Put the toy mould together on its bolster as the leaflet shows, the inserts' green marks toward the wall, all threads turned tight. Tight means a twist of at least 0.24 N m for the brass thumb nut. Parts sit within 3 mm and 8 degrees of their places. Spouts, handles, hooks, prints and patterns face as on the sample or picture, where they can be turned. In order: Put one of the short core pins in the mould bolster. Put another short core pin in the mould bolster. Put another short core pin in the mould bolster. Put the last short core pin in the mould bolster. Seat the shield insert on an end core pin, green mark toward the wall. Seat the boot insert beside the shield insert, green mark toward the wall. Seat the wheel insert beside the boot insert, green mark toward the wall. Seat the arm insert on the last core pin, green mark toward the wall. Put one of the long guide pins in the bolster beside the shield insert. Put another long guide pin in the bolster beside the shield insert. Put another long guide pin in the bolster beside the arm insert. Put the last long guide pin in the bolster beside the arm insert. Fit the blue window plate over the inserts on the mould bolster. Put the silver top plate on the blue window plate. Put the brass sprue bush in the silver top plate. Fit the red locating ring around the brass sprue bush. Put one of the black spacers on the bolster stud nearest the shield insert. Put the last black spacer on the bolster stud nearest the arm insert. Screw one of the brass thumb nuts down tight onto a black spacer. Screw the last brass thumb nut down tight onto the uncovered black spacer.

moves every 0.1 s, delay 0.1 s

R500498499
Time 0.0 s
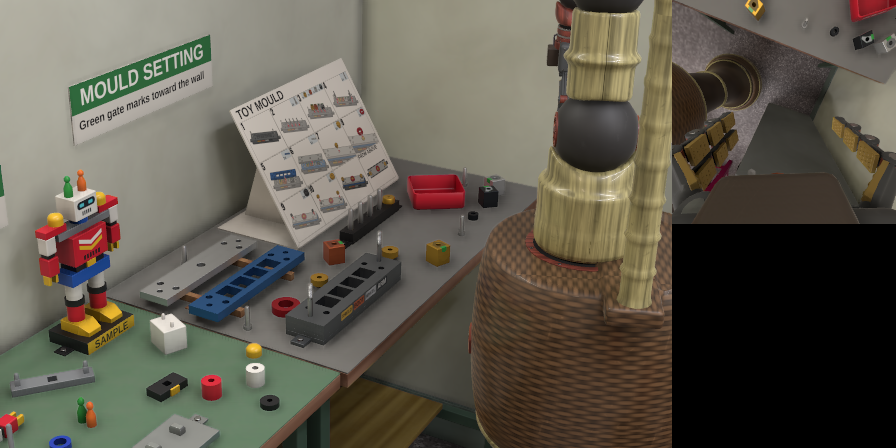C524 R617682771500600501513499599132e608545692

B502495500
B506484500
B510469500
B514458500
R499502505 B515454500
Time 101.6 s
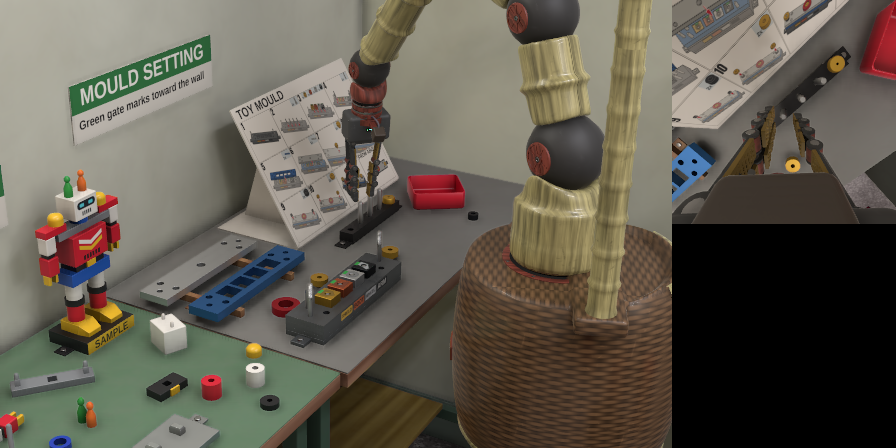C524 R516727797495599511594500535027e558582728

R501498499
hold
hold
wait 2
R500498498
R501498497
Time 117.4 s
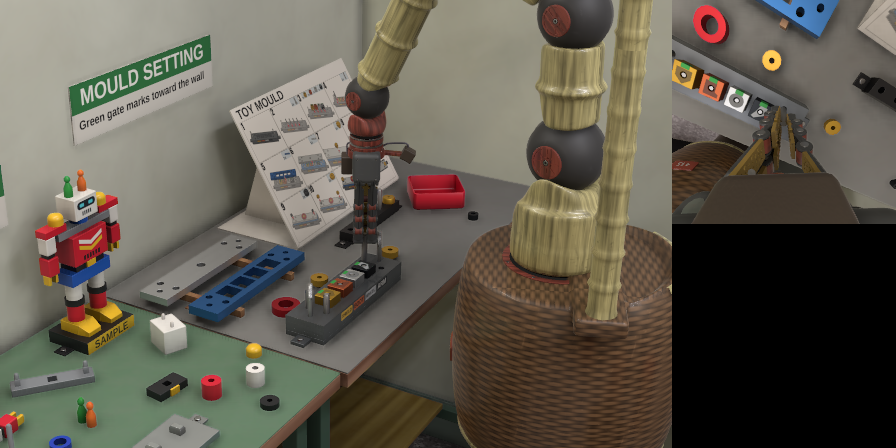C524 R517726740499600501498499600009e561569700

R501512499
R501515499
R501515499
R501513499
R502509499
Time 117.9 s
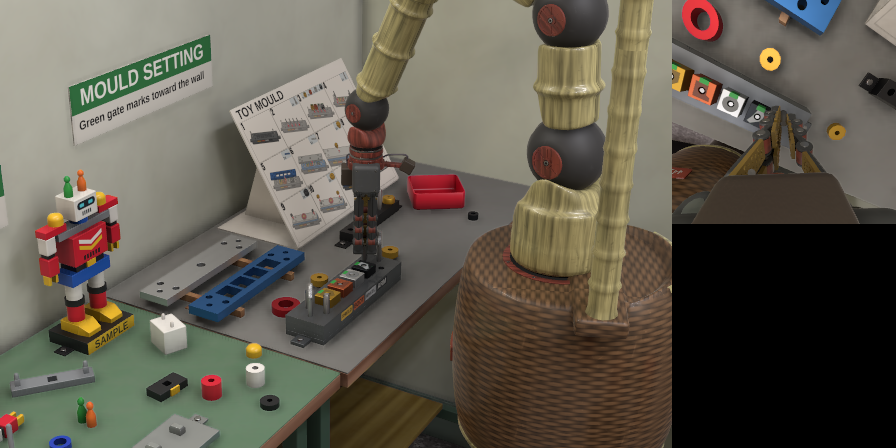C524 R517733740499600501498499600009e557573703

R501502499
R502498499
R501497499
hold
hold
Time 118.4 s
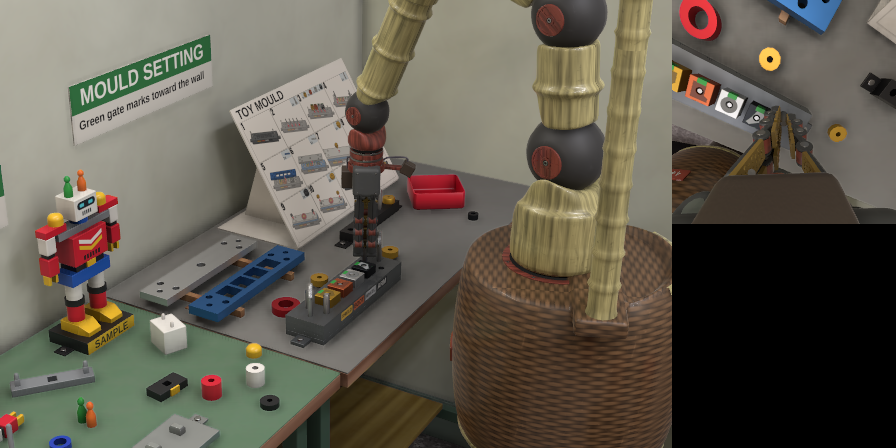C524 R517733740499600501498499600009e557573703

R501500499
R501501499500500500512
hold
R501498499
R501490499
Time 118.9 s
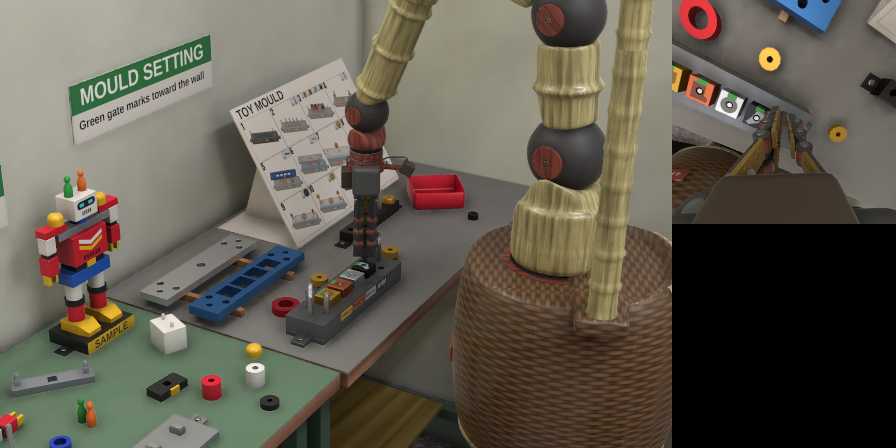C524 R517733740499600501498499600010e557574704

R501481499
R502471501
R503466505500500500506
R503464517500501500500
R504468529500502500500
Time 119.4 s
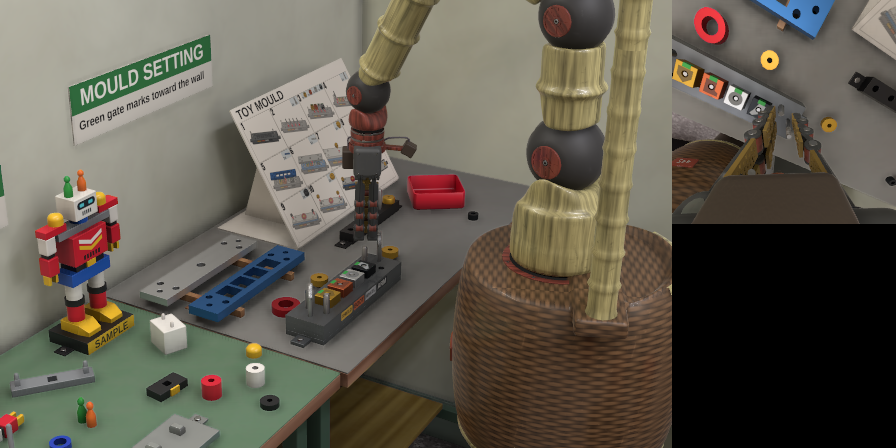C524 R517721741499600501498499600027e562568700

R505475543500503500500
R507483550500503499500
R508491554500504499500
R508496554500504500500
R508499554500504500500
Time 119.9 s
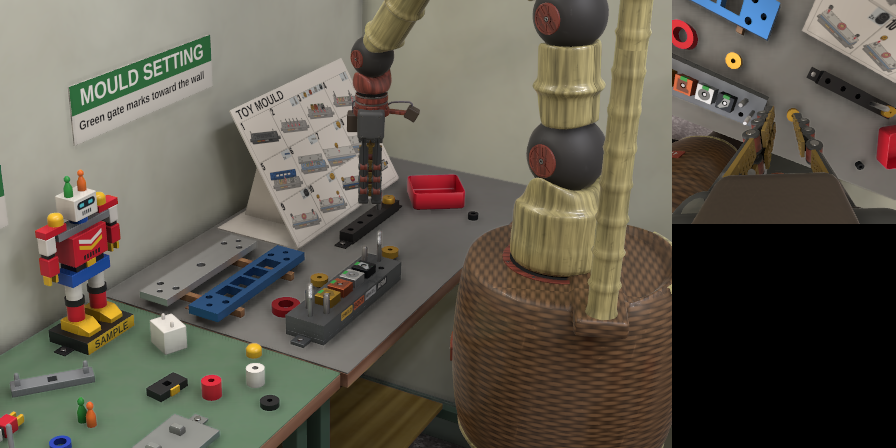C524 R520712764500600501504499600027e566567706

R508501554501504500500
R508502554501504500500
R508504553501503500500
R508506553501503500500
R507508552501504500500
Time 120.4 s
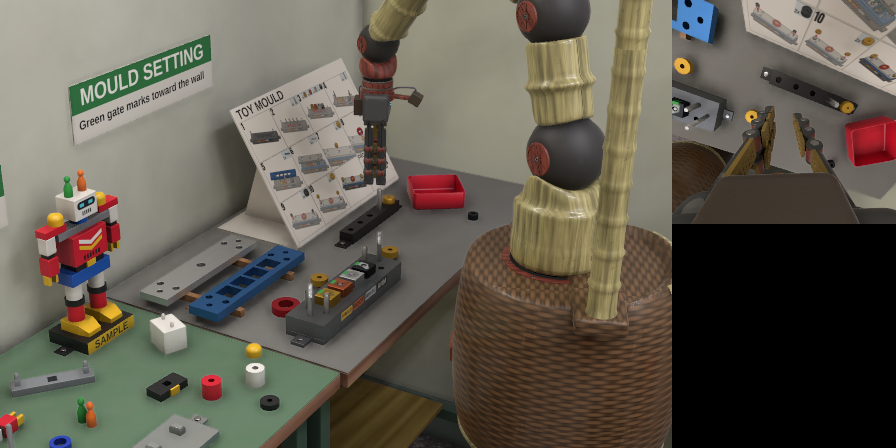C524 R524715795500600500511500599027e564577726

R507512549501504500500
R506516543502503500500
R505520532502502500500
R504520521
R502517510501501500500
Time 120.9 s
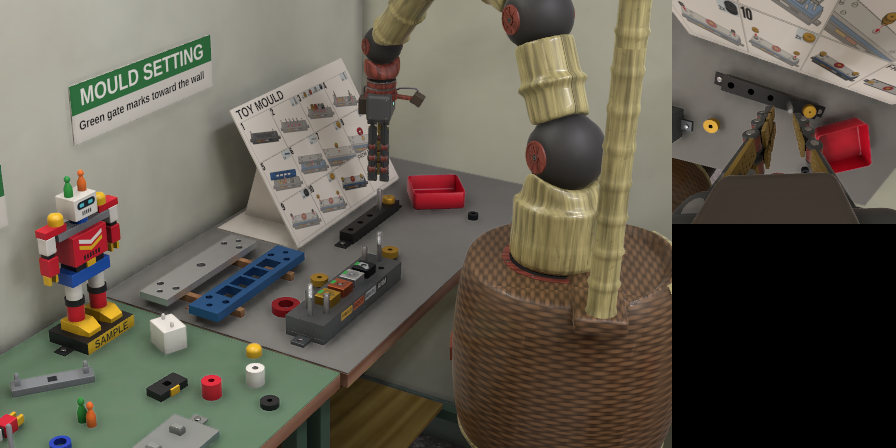C524 R526724815500600500516500599027e563589740

R501512503
R501505499
hold
R501498498
hold
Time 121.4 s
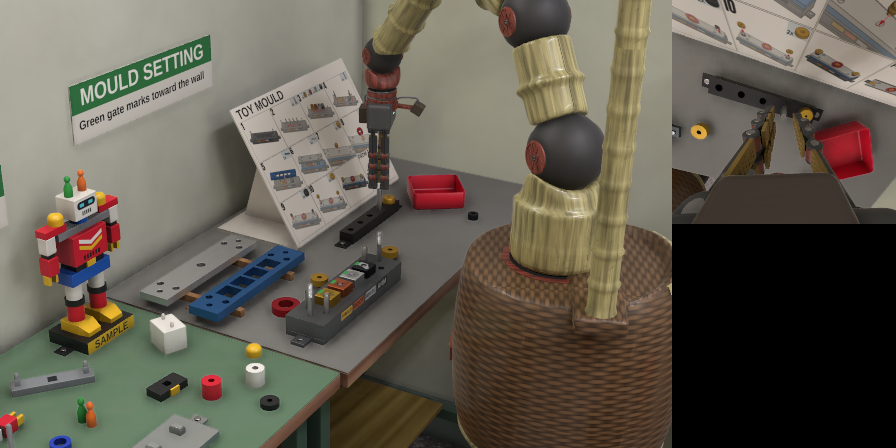C524 R526727816500600501516499599027e562591742

hold
R500502499
R501505499
R501509499
R501510499
R501510499
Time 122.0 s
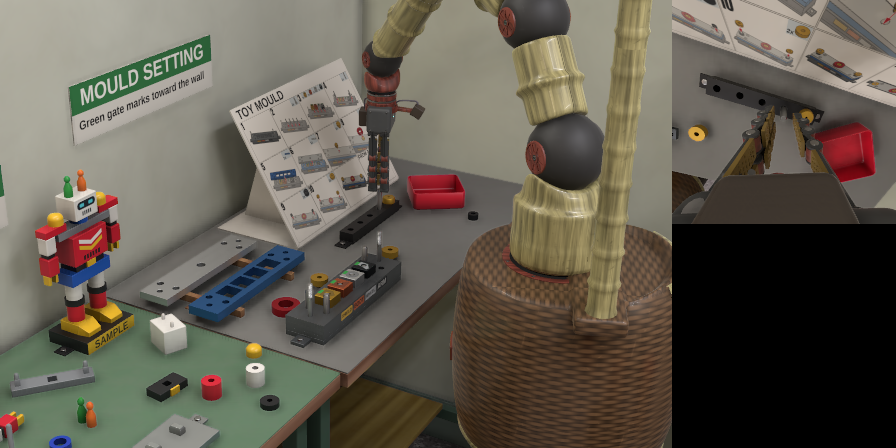C524 R526730816500600501516499599027e562593743

R501508499500500500473
R501504499
R501501498
hold
hold
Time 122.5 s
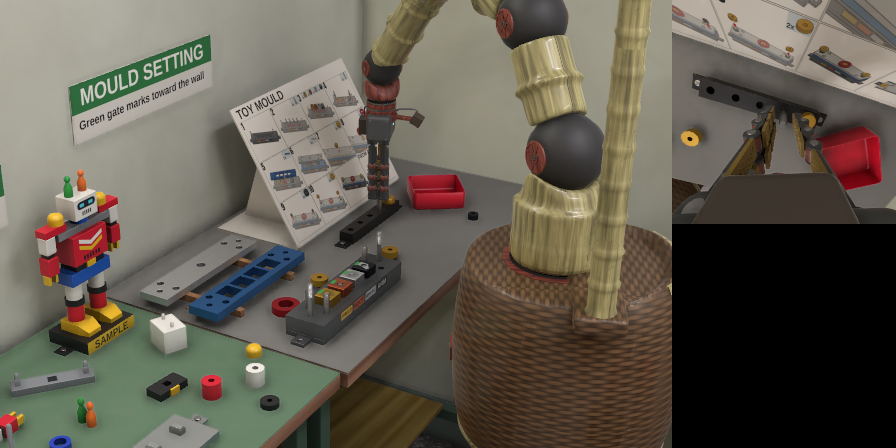C524 R526734816500600500516500599020e561595744

hold
hold
R501490499
R501481499
R500470496
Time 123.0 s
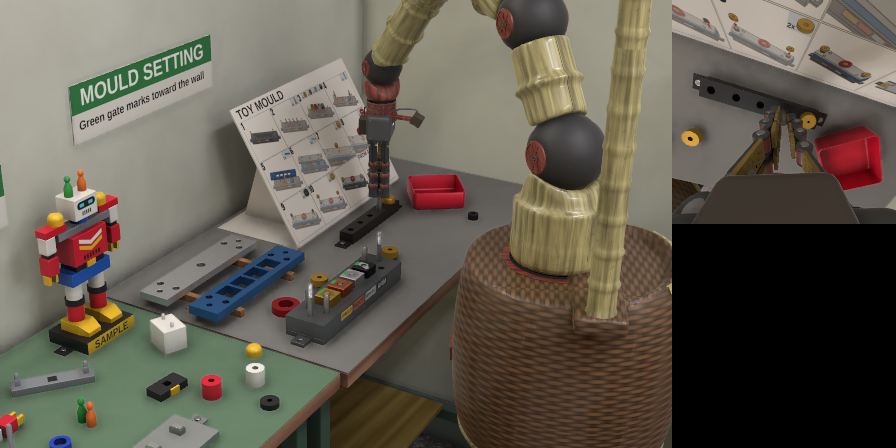C524 R526733816500600500516500599009e561595744

R501467490500501500500
R500465476500504500500
R500466461500507500500
R500471450500509500500
R500476445499510500500
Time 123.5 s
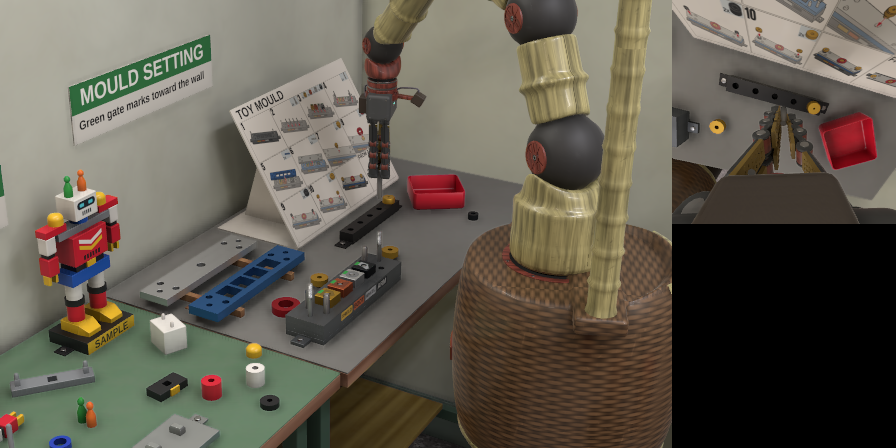C524 R526717805500600502522499597009e565579729

R500482443499511500500
R500484443499511500500
R500485442499511500500
R500485441498511500500
R500485441498511500500
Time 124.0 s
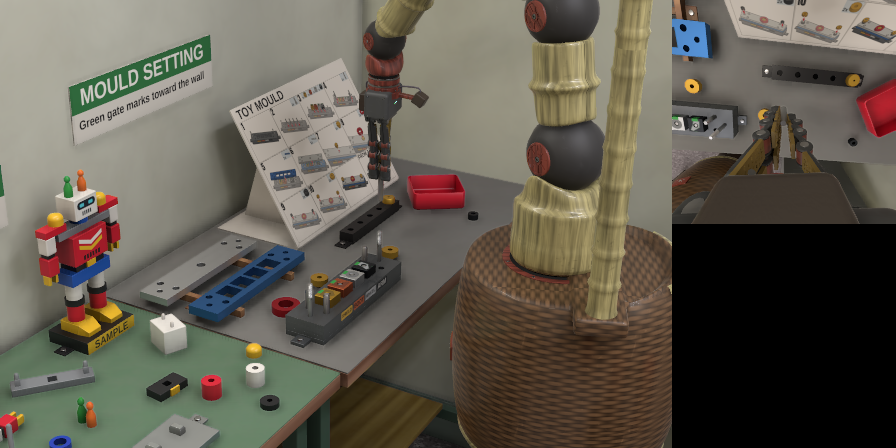C524 R526709780499600502538498592009e568569714

R500486441499510500500
R500488441499510500500
R500492441499511500500
R500501444498511500500
R499511449498509500500
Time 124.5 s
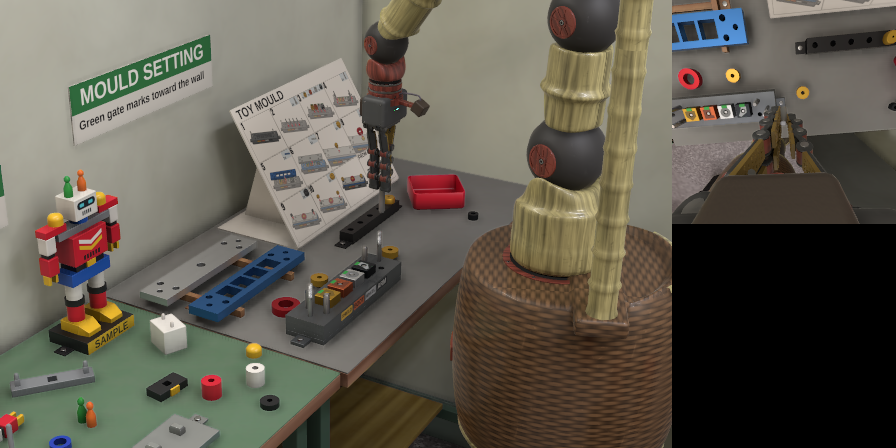C524 R525703751500600502554499584009e574560694

R500524462498507500500
R500533477499504500500
R501537490
R501533497500501501500
R501524499
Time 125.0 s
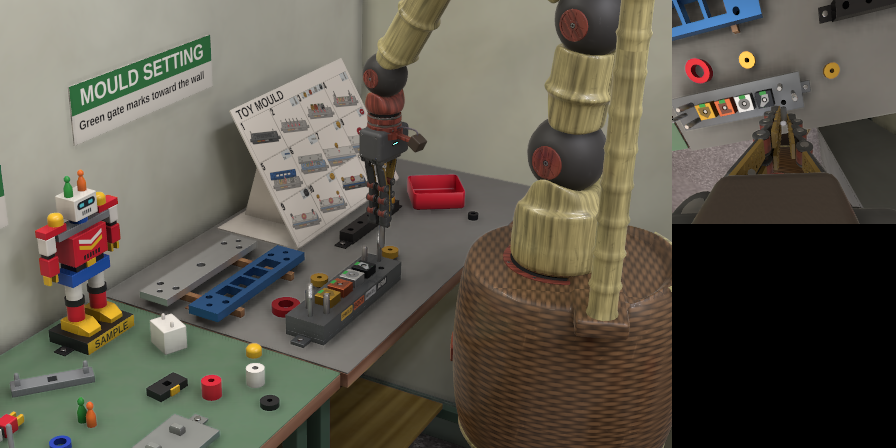C524 R525716735500600500563500578009e571563693

R502515499
R502506499
R501501499
hold
hold
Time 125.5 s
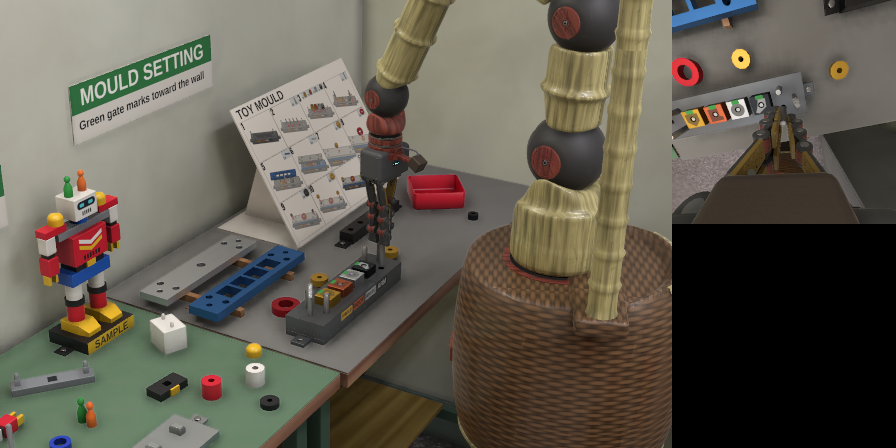C524 R525724735499600500563500577009e567566696

R501501499500499499500
R501504499
R501506499
R500506499
R501509499
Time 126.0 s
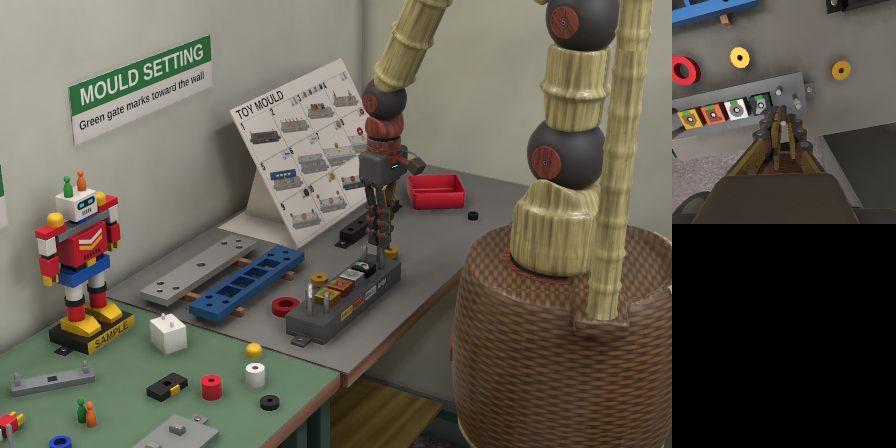C524 R525726735500600500563500578009e565567697

R501512499
R501515499
R501515499
R501513498
R501509498
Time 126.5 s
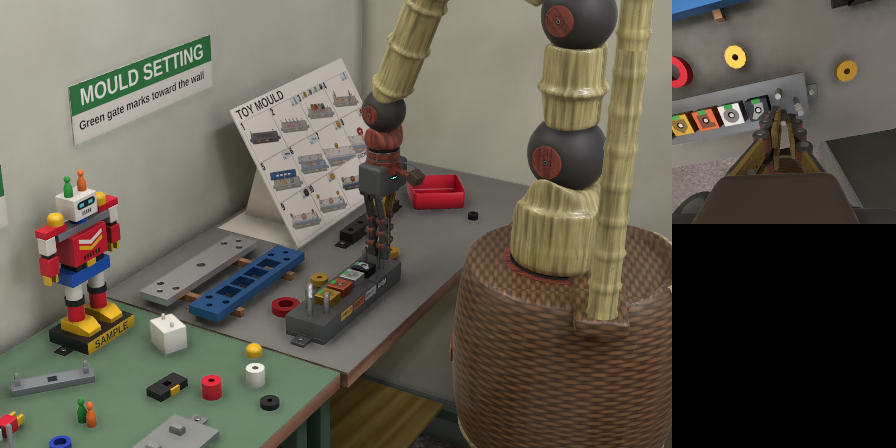C524 R525732735500600500563500578009e561571701

R501502498
R501498499
hold
R501497499
hold
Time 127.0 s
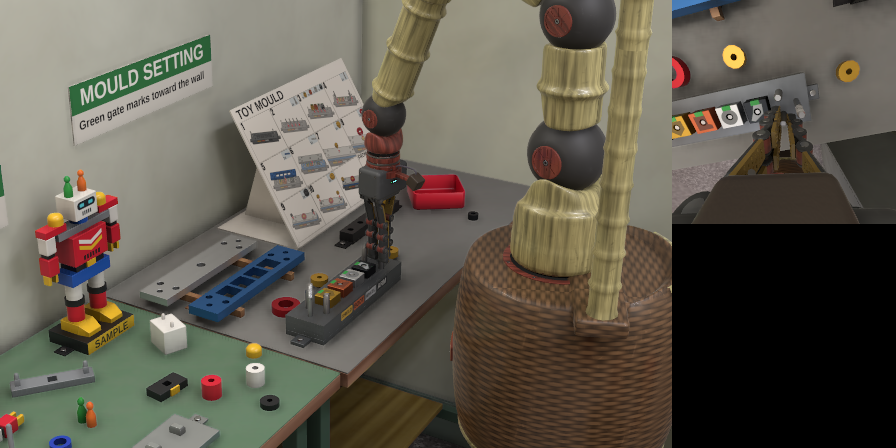C524 R525733735500600500563500578009e561571701

hold
R501500499
R501502499500500500511
R501501499
R501498499
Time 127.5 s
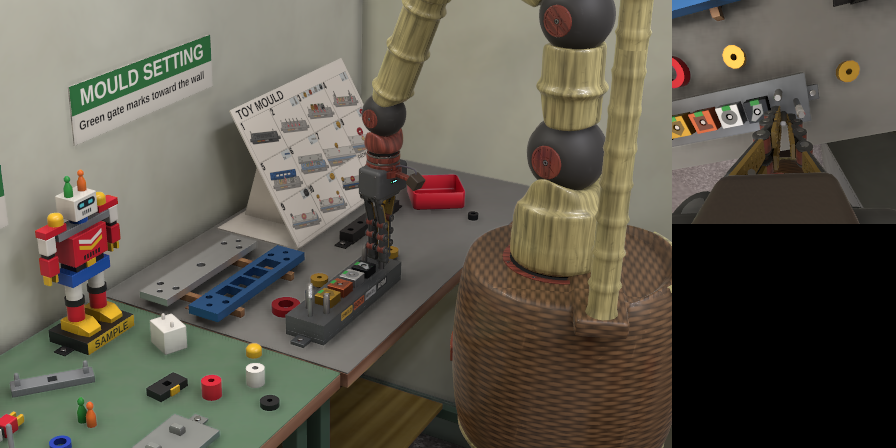C524 R525733735500600500563500578009e561571701

R501490499
R501480498
R499468498500501501500
R497463497500503500540
R487462498500509500540
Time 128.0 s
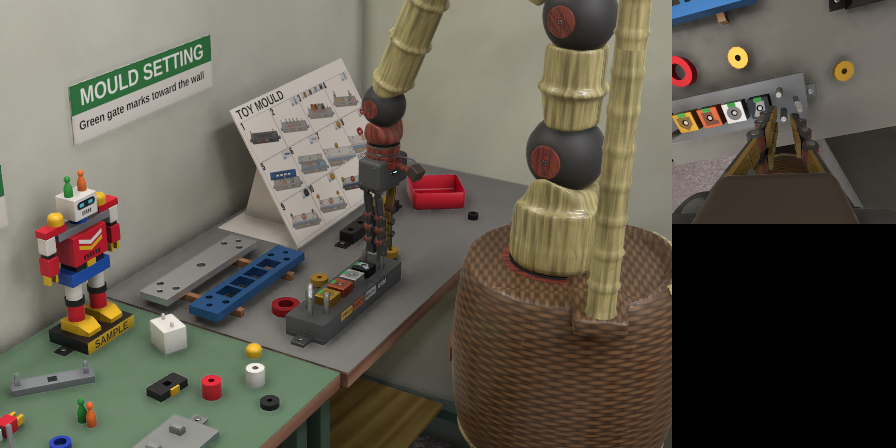C524 R525727735500600500563500578020e565568698

R475466497500515500540
R460477495500524500540
R450489494500531500540
R446503493499534500534
R445510493499535500500
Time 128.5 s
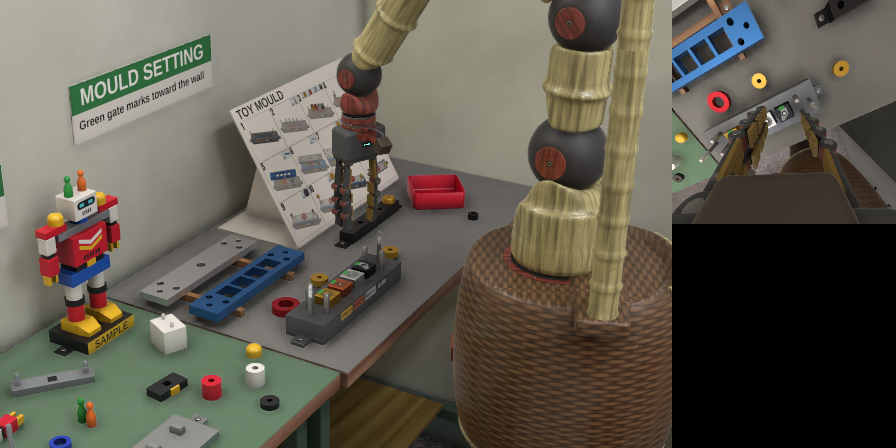C524 R507713733500600501587500549061e561565693

R446516493500535501500
R447518493500534501500
R448520492500534501500
R448521493500533502500
R450523494501532502500
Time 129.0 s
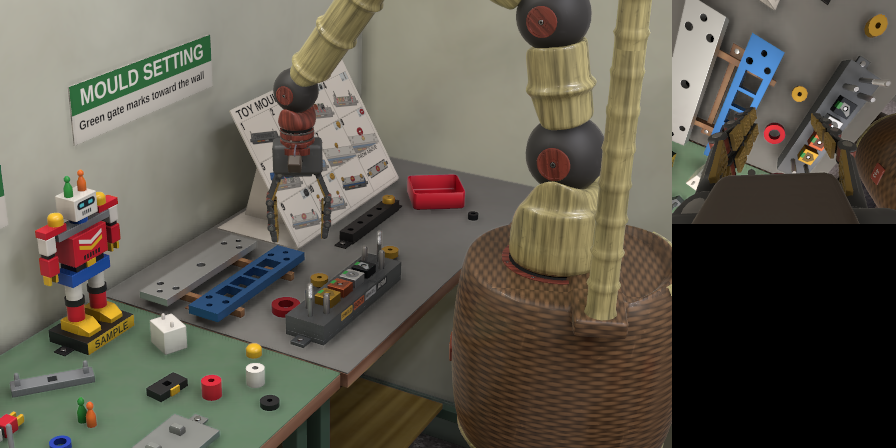C524 R483721729501600500600499498081e544574696

R455524494500529502500
R465525495500523501500
R476524497500516501500
R487519498500509501500
R495513499500504502500
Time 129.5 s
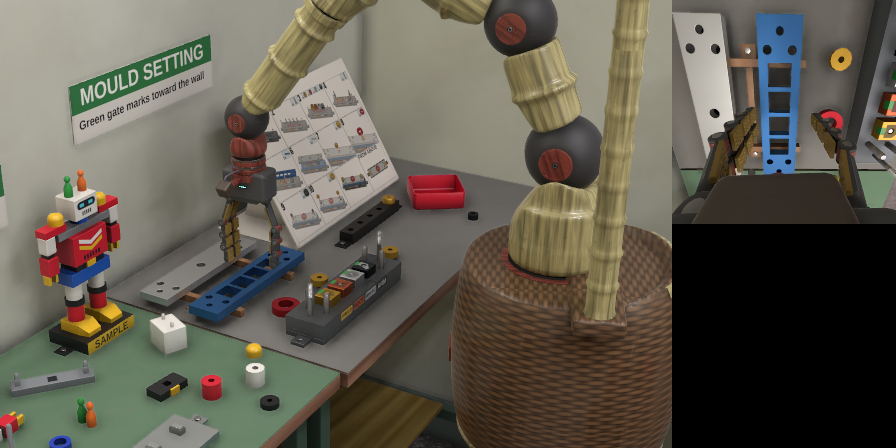C524 R462733727501600500589499455081e528587698

R500506500
hold
hold
R501499499
hold
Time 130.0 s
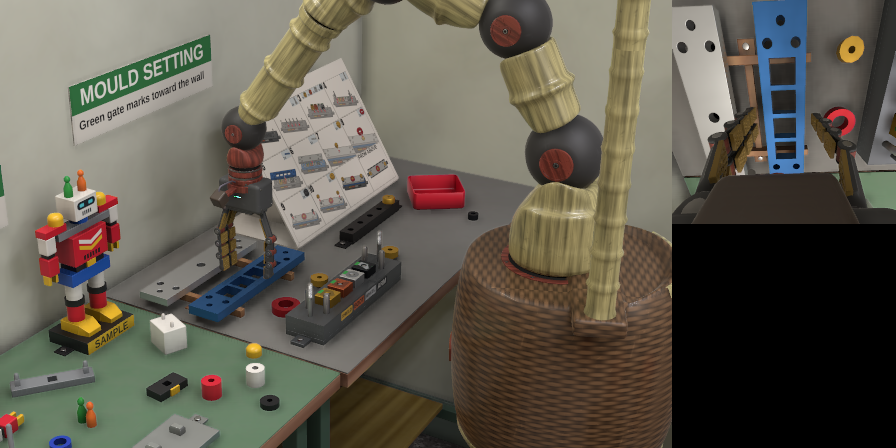C524 R460737727499600500587501451081e526590699

hold
R501501500
R501504500
R501508499
R501510499
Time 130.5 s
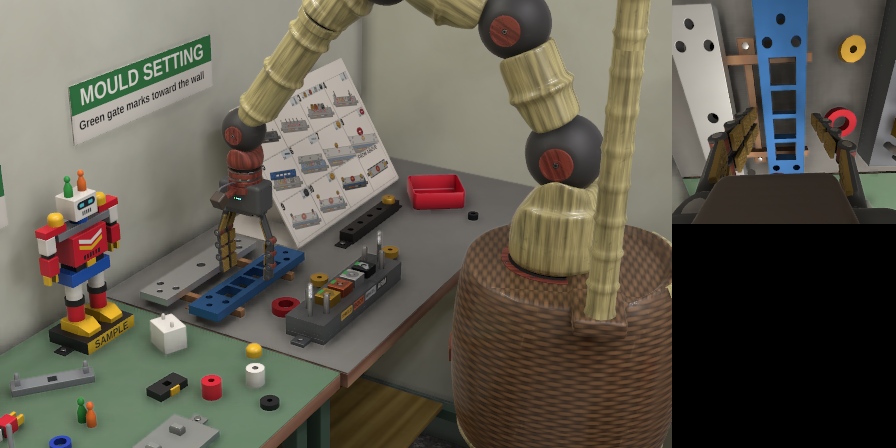C524 R460738727499600500587501451081e525590699

R501510499
R501507500501500500476
R501503500
R501501499
hold
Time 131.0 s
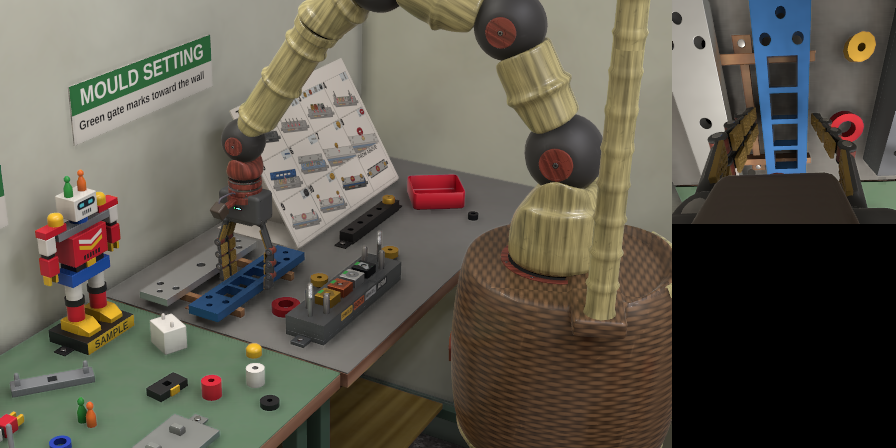C524 R460743727499600501587501451081e523593699

hold
hold
hold
hold
hold
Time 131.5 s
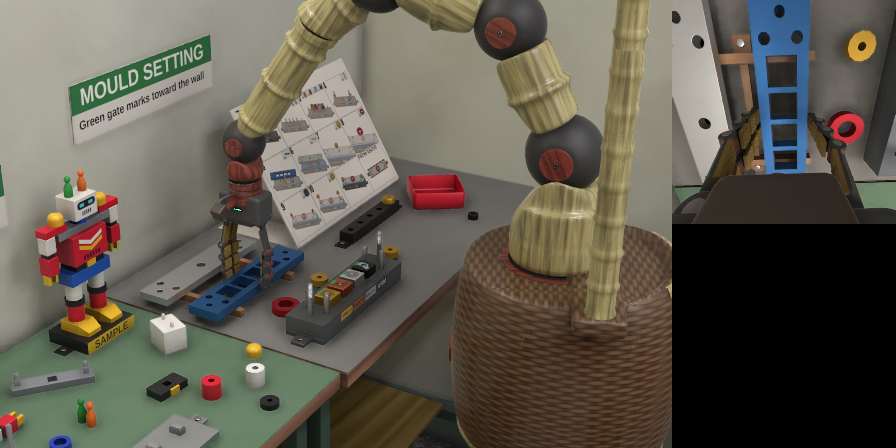C524 R460743726499600501587501451066e523593699

hold
R503491499
R508482498
R518471495
R530463491
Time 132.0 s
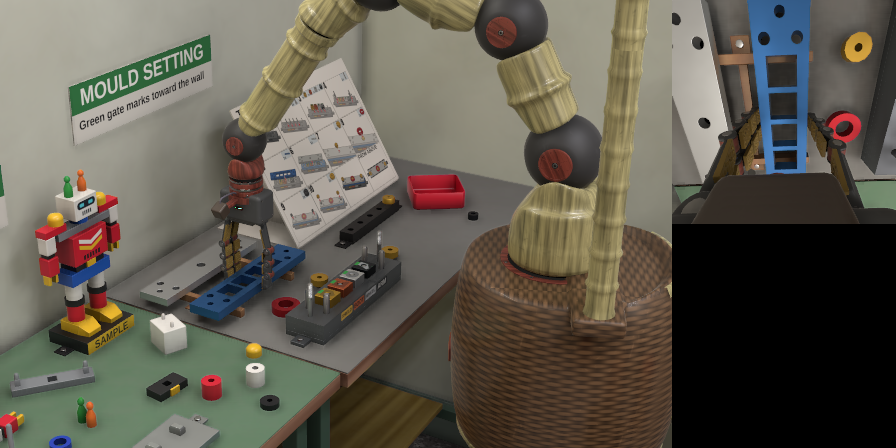C524 R461741726499600501587501451066e525591699

R540461488
R544461487
R545463487
R545464487
R546466487
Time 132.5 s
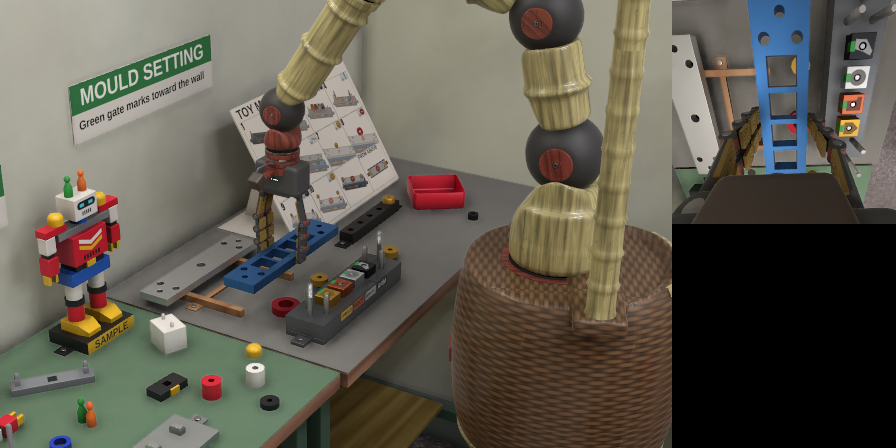C524 R480724721498600501587502452066e543575692

R547469486
R544477487
R540487488
R530501491
R520511494
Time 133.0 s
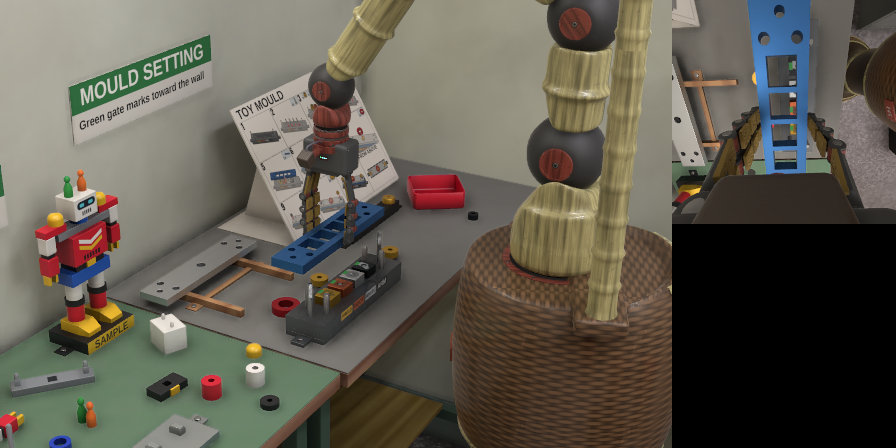C524 R502713715499600501587502452066e563563685

R510515498
R504511499
R502504500
hold
hold
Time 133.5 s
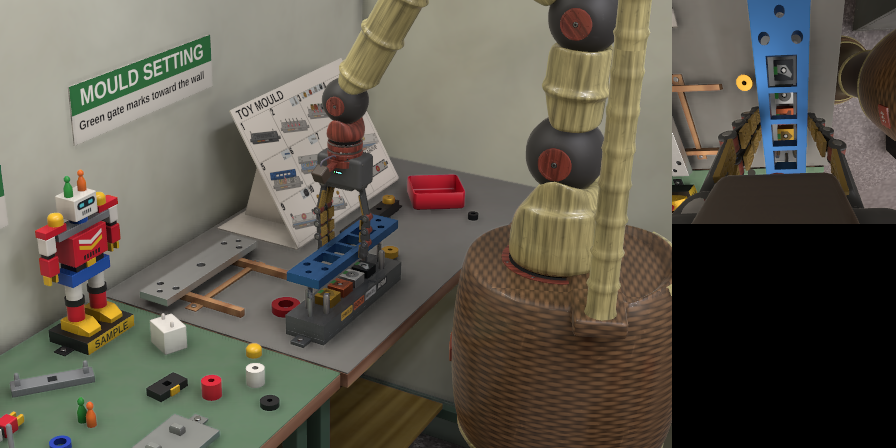C524 R507719714500600501587501451066e562564686

hold
hold
hold
hold
R501497500
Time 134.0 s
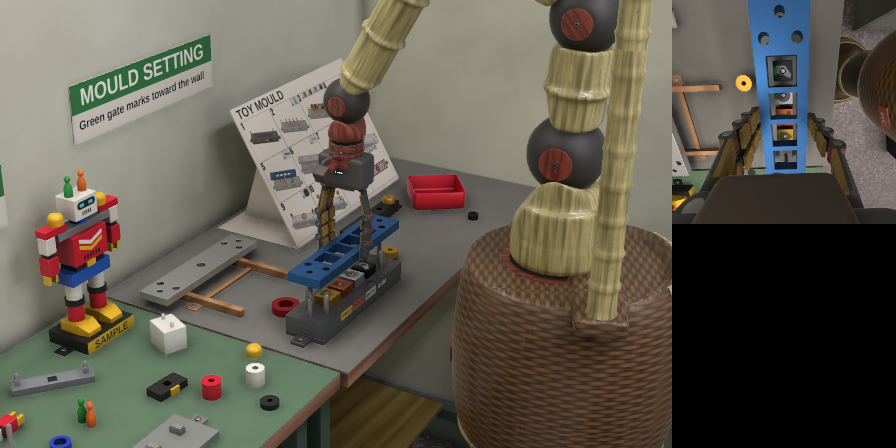C524 R507719714499600501587501451066e562564686

R501497501
hold
hold
hold
R501499499
R502502499
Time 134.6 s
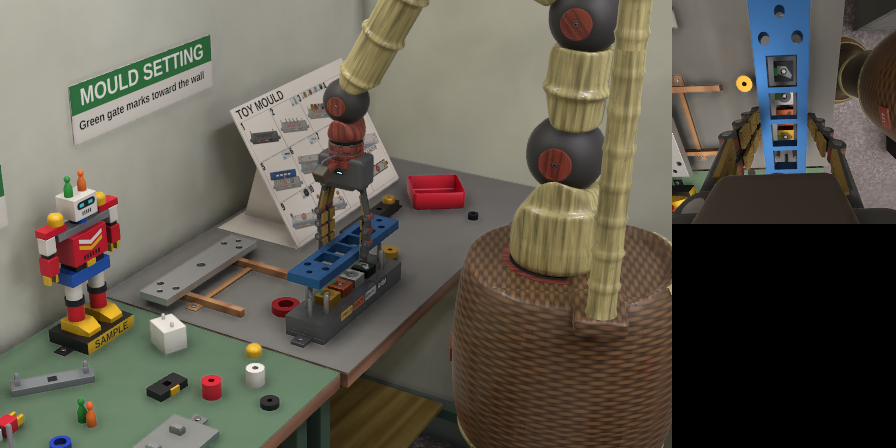C524 R507719714499600501587501451066e561564686

R502504499
R501504499
R501506500
R501509500
R502510500
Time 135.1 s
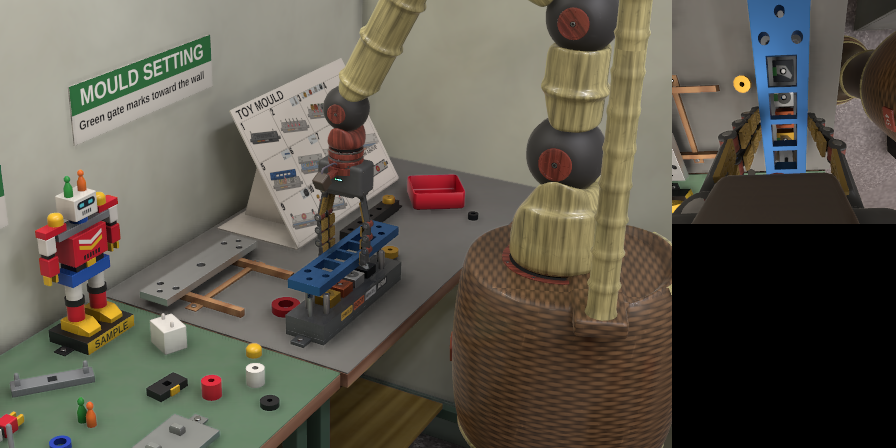C524 R507723714499600501587501452066e559566687

R501508499
R501505499
R501503499
R501504500
R501506500
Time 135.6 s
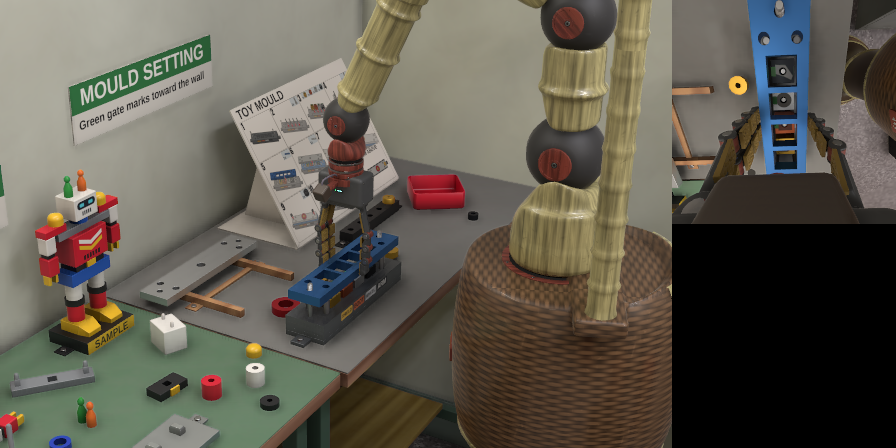C524 R507728714499600501587501452066e556569689

R501507500
R501506500
R501505499
R501504499
R501505499
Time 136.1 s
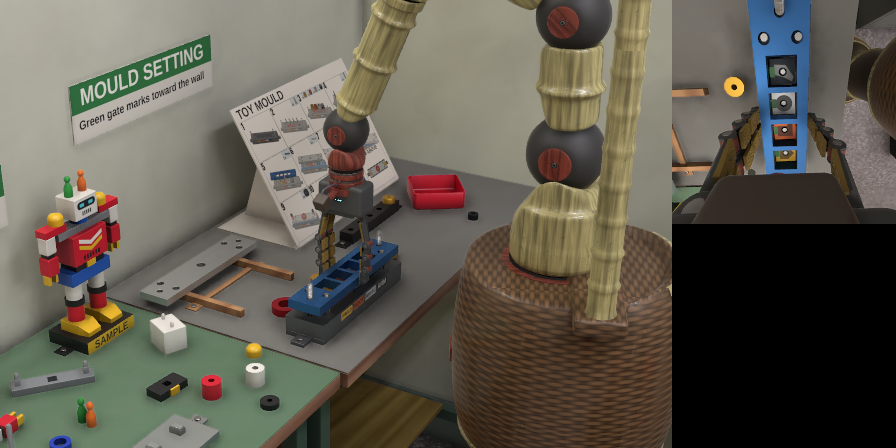C524 R507733714499600501587501451066e553572690

R501506500
R502506500
R501504500
R501501499
hold
